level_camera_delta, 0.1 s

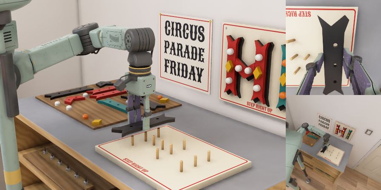R -13 470 1238, -1 100 1, -61 -1 80, 44. Base. Camera 556, 0 30 95, 100 1 0

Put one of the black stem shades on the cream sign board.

R503505495500500499491 B500500500
